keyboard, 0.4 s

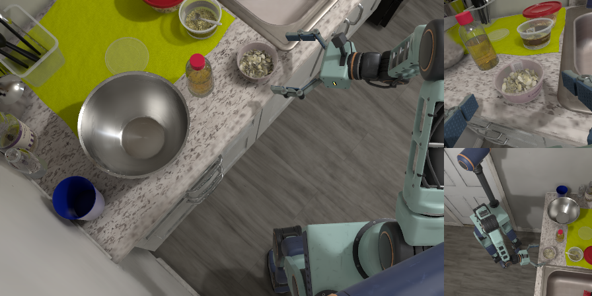R 131 1075 507, -87 43 25, 28 0 96, 138. Camera 1137, -1 97 26, 100 1 0

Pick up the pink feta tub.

> a41 f26 w13 x14
